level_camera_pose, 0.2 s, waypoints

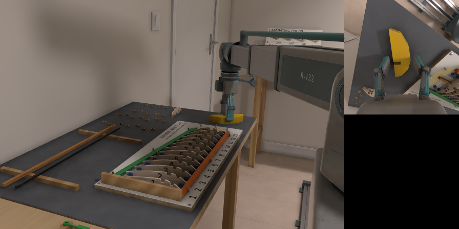R 209 368 1219, 0 100 0, 16 0 -99, 60. Camera 397, 1 29 96, 100 -2 0
R552592555500600500516500401060

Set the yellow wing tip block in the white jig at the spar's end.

R552592555500600500516500401020
